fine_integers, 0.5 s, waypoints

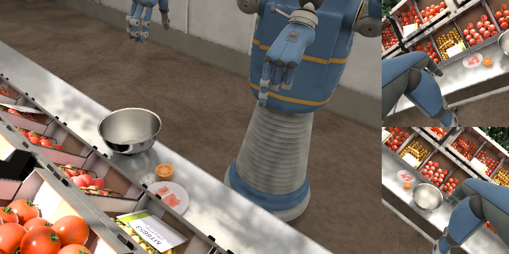R 569 -503 1271, 0 0 -100, 100 0 0, 154, tips 26 -17 196, 37 167 199, 7 168 200, -22 168 194. L 664 82 1213, 0 0 -100, -100 0 0, 110, tips 27 18 196, 27 -167 197, 11 -70 124, -18 -64 108. Camera 1615 334 1731, -69 -42 -59, -53 84 3
56899,-50304,127129,-22192,-22193,-6,15360,2630,-1732,19637,3712,16702,19851,695,16783,19960,-2208,16840,19372,66430,8232,121330,-22211,22204,51,11039,2660,1773,19626,2704,-16708,19742,1050,-7004,12381,-1840,-6447,10757

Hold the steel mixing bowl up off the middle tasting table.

58544,-49952,125222,-21794,-23103,-993,12444,2653,87,19811,3698,14694,19984,702,14775,19955,-2200,14808,19373,68388,5968,119082,-20339,22831,313,8131,2663,-2,19812,2658,-14087,19946,1041,-7007,12035,-1822,-6428,10746
